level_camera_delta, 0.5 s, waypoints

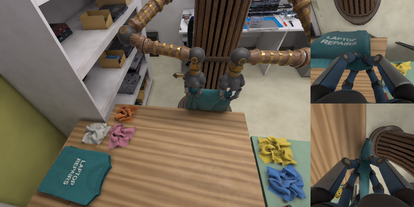R 159 727 710, 1 100 5, 84 -4 54, 9, tips 0 -10 179, 17 4 179, 2 18 179, -14 2 180. L 352 727 667, 1 100 5, 84 -4 54, 6, tips 0 11 180, 15 1 178, -2 -15 179, -17 -3 180. Base. Camera 1699, -8 74 66, 99 11 0

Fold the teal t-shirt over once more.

R501498503501500500491t500521486i469496479m498470480r532498478 L501499503500500500494t500477486i472498480m502530479r532503478 B539500500
